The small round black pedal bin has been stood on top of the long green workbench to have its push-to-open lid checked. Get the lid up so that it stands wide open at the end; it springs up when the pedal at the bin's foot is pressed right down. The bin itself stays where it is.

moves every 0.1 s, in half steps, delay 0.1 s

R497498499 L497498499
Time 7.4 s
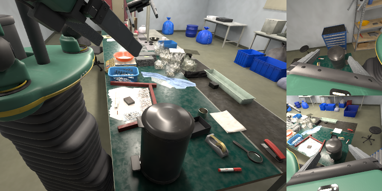C534 R490523331553567553574494433110e402462350 L506529457530555422408537490110e430463462

R496502499 L496502499
R496514501e500518500 L496514499e500518500
R498532501e500536500 L498532501e500536500
R498546501e502546499 L498546501e503546501
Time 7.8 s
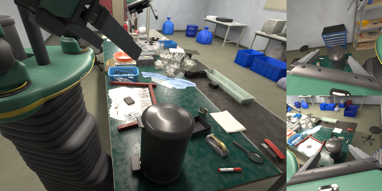C534 R490527331553567553574494433110e402465350 L506533457530555422407537490110e430466462

R497550499e501544497 L498548501e503544501
R498548501e501542497 L498548501e503544501
R496542499e500542500 L498542501e502542499
R496538499e500542500 L496538499e500542500
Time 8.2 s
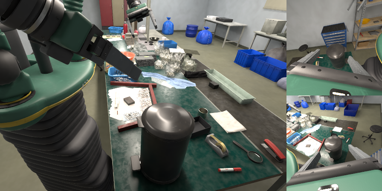C534 R490538331553567553574494433110e402474350 L506544457530555422407537490110e430476463

R496534501e500542500 L496534499e497542499
R497522499e499540503 L496524501e495540497
R497508499
hold
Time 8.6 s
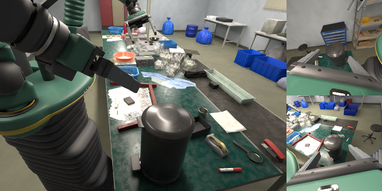C534 R490543331552567553574495433110e402482350 L506549457530555422407537490110e430483462

hold
hold
hold
R502522506500502500487 L500502481499494503482
R509548510500506500473 L504506459497486505464
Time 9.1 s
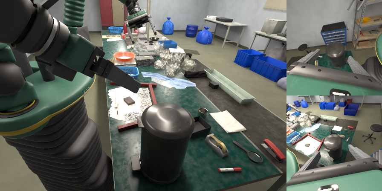C534 R490544331553567553574494433110e402482350 L506549457530555422407536490110e429483462

R512570513502508499500 L506508441494480508500
R513584515502510499478 L507510429495478510465
R514598517502510499500 L508512420494476513500
R512602519500512500486 L507512416494474514476
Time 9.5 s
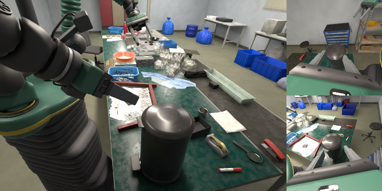C534 R494560334556566550570495429070e405482348 L508552443538555425408530475056e420481457

R511604522500512500500 L507512418494472514500
R509602522501512502487 L507514418494472513477
R507602523503512501500 L506514418494472513500
R506604525502512499486 L506514418494472513476
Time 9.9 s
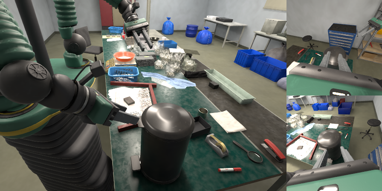C534 R497582339559566547564497423044e412485341 L510555426546556431412518456019e411481453

R504604526500512500500 L507512418494472513500
R502602527500512500486 L507512418494472513500
R498602528500512500500 L507514418494472513500
R497602530500512500490 L508514420494472513500
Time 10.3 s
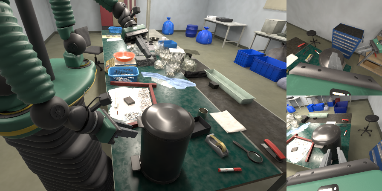C534 R498605344563565543558498418016e425492330 L512559408554558439422508438000e406482451

R498602532502512499500 L506514418495478510500
R498602532502512499495 L507512418495484506500
R496600533500512500500 L507512422497492503500
R494600535500512500500 L507512429
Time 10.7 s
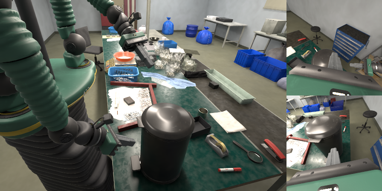C534 R497627351566564539551499414000e442508321 L514562391559559445431501427000e411481451

R495600537500512500500 L508510439
R494598540500512500500 L507508449
R491596543500510500500 L505504463
R491596545500508500500 L502502474
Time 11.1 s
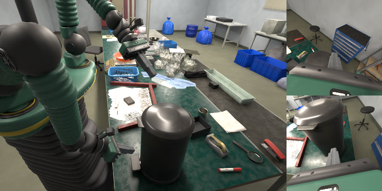C534 R497649359569564534544500410000e458532320 L516566378558560445431500427000e420481449

R492596547 L500498487
R490592549
R490586549
R492580547
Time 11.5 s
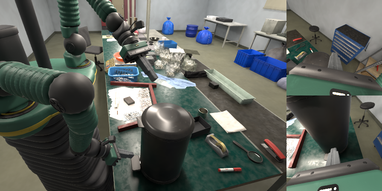C534 R495670368570564532542500409000e467556325 L516566375559560445431500427000e421481449

R494568542
R495556537 L499498503
R496540528
R496528520
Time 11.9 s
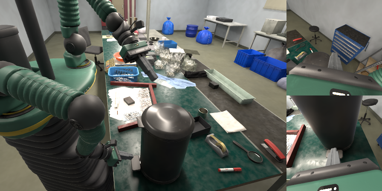C534 R494684377570564532542500409000e468570330 L516566376559559445431500427000e422481449

R497514511
hold
hold
hold
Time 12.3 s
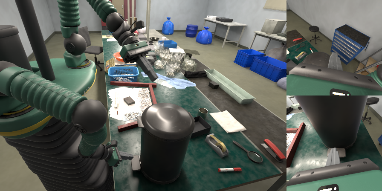C534 R494687378570564532542500409000e468572331 L516566376559559445431500427000e422481449

hold
R498496501
R496494501 L495494504
hold
hold
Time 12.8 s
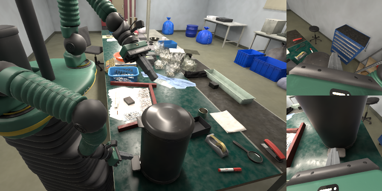C534 R494687378569564532542500409000e468572331 L516566376559559445431500427000e421481449

hold
hold
R514514506
R527530512
R528540514
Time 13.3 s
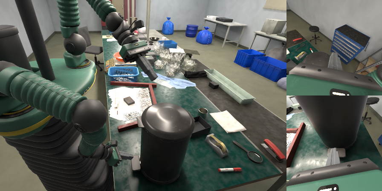C534 R496689379570564532542500409000e468574333 L516566376559559445431500427000e421481449

R520544510
R510540505
R501534502
R496530501
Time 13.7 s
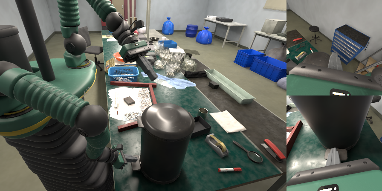C534 R500698381570564532542500409000e467582335 L516566376559559445431500427000e421481449

R496530501
R495542497
R495546497
R497540499
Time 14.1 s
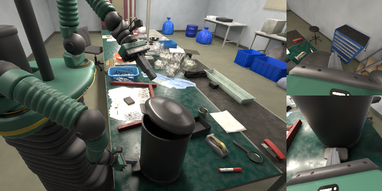C534 R500702381571562532542500409000e465587336 L515565376559559445431500427000e421481449

R497528499
hold
hold
hold
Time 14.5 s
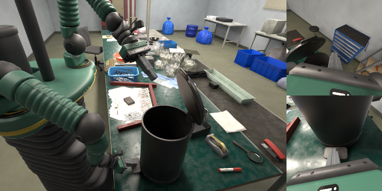C534 R500706381570563532542500409000e464589336 L516566376559559445431500427000e421481449

L518506509
L541518516
L562526524
L574526529
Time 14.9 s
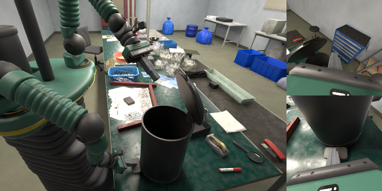C534 R500706381570563532542500409000e465589336 L521568378558559445431500427000e429482449

L579522530
L579518530
L581512529e571524517
L582508526e567526521
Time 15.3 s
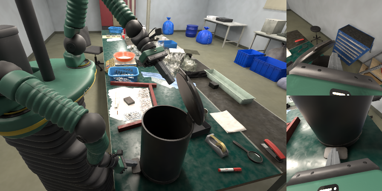C534 R500706381570563532542500409000e465589336 L538574384558560445431500428000e444487450

L577504524e560526517
L571500519
L564496515
L556494512
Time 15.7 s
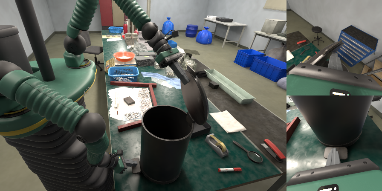C534 R500706381570563532542500409000e465589336 L554575389558560445431500427000e455492453

L547494510
L540494508
L529494505
L520494504
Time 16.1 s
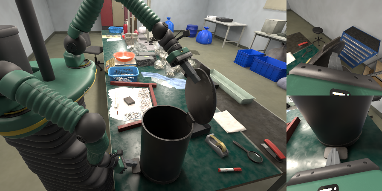C534 R500706381570563532542500409000e465589336 L564574391558560445431500427000e460495451

hold
hold
hold
hold
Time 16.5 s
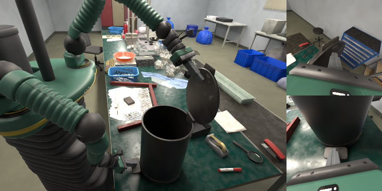C534 R500706381570563532542500409000e465589336 L566574391558559445431500427000e461495451

hold
L501498497
hold
hold
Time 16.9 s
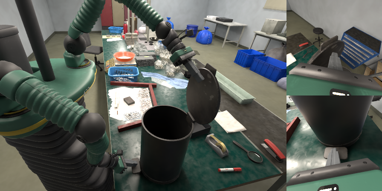C534 R500706381570563532542500409000e465589336 L566574391559559445431500427000e461496451

hold
R496486499 L476496497
R493464498 L450494495499500498528
R491438497 L428488498
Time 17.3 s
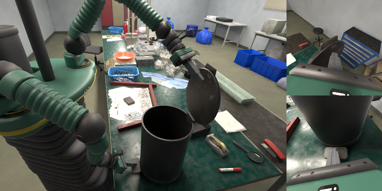C534 R500705381570564532542500409000e466586336 L564574391559559445431500427000e458493452

R483426493500500500537 L415482504500500500540
R475422489 L410476508500500500538
R470426486500498500540 L413474511500500500540
R468434485500498500540 L423474516501500502536
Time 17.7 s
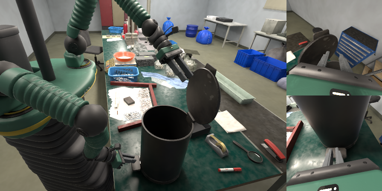C534 R496690379569565532542500409026e468573331 L547570392560558445432501427053e443486453

R468444485499500498540 L433474515501502502540
R471456488499500498540 L448476514501502502535
R476468491500500500540 L462482512
R488480495500500500534 L478490509
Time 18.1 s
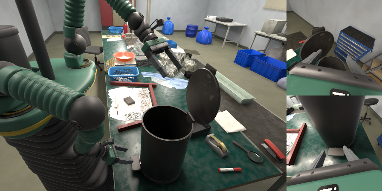C534 R490680376569565532542500409084e468566328 L534565395559559445432501427110e430482452

hold
hold
L500498500
hold
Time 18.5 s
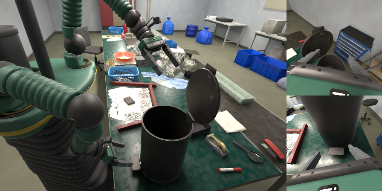C534 R489678376569565532542500409110e468565328 L533565396559559445431500427110e429482452

hold
hold
hold
hold
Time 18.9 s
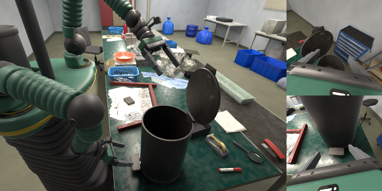C534 R489678376569565532542500409110e468565328 L533565395559559445431500427110e429482452

hold
hold
hold
hold
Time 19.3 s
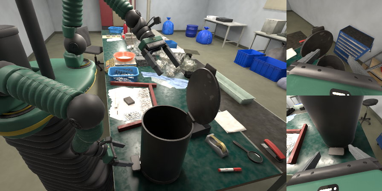C534 R489678376569565532542500409110e468565328 L533565395559559445431500427110e429482452

hold
hold
hold
hold
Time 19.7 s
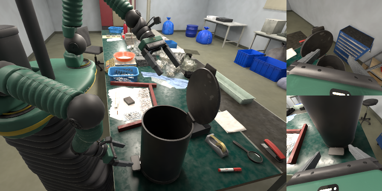C534 R489678376569565532542500409110e468565328 L533565395559559445431500427110e429482452

done
